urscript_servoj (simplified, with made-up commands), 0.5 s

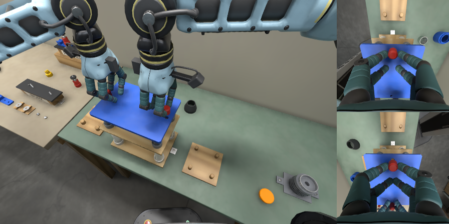R joints 119 17 -96 103 -63 86 108, 373 10 252, 0 1 -100, -91 42 0, 15, tips 19 -15 130, 19 16 131, -19 6 128, -19 -6 128. L joints 99 43 -82 107 -80 101 40, 440 148 235, 0 0 -100, 91 -42 0, 18, tips 19 17 131, 19 -17 132, -19 -17 131, -19 14 131. Torso joints 703. Base. Camera 128 -2 554, 60 -2 -80, -4 -100 0
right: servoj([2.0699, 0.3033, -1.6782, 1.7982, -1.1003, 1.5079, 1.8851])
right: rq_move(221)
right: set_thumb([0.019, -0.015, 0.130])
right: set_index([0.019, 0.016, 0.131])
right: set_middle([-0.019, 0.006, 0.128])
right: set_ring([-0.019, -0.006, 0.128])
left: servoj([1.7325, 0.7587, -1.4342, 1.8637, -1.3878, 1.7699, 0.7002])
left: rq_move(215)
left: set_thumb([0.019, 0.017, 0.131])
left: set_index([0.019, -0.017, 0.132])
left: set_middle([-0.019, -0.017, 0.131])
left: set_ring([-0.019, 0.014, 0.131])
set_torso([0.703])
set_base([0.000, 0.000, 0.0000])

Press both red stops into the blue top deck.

right: rq_move(254)
right: set_thumb([0.019, -0.002, 0.125])
right: set_index([0.019, -0.005, 0.121])
right: set_middle([-0.019, -0.007, 0.121])
right: set_ring([-0.019, 0.007, 0.121])
left: servoj([1.7280, 0.7595, -1.4363, 1.8659, -1.3925, 1.7651, 0.7000])
left: rq_move(224)
left: set_thumb([0.019, 0.015, 0.131])
left: set_index([0.019, -0.015, 0.131])
left: set_middle([-0.019, -0.016, 0.130])
set_base([0.000, 0.000, -0.0002])
